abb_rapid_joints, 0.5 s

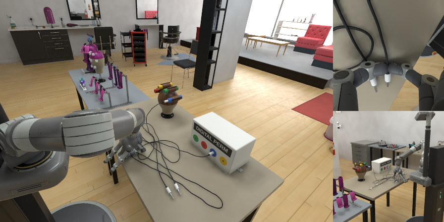R joints 53 65 71 129 -87 64 -156, 427 88 6, -12 16 -98, -92 -38 5, 0, tips 0 -14 157, 30 120 161, 0 8 160, -30 122 159. Torso joints 710. Camera 346 -621 724, 32 79 -52, 93 -36 3
MoveAbsJ [53.4,65.3,71.0,129.5,-86.7,64.3,-156.3], vmax, fine, tool0;
g_MoveTo 0.0;
Set_thumb [0.0,-13.7,157.3];
Set_index [30.3,120.3,161.0];
Set_middle [0.0,8.2,160.1];
Set_ring [-30.3,122.4,159.1];
Set_torso [709.9];

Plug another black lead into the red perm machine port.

MoveAbsJ [56.1,62.4,77.0,129.6,-82.1,68.6,-159.8], vmax, fine, tool0;
g_MoveTo 0.1;
Set_thumb [0.0,-10.6,156.0];
Set_index [30.3,114.6,165.0];
Set_middle [0.0,2.5,156.9];
Set_ring [-30.3,117.1,163.5];
